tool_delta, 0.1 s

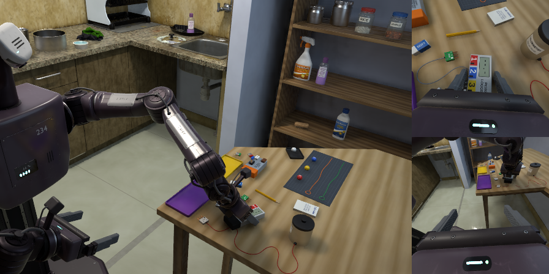R -223 596 588, 47 43 77, 84 3 -54, 110. L 180 737 811, 56 76 32, 50 0 -87, 63. Camera 754, 3 50 87, 100 -6 0

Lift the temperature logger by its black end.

R500500500500500500500 L500500500500500500508
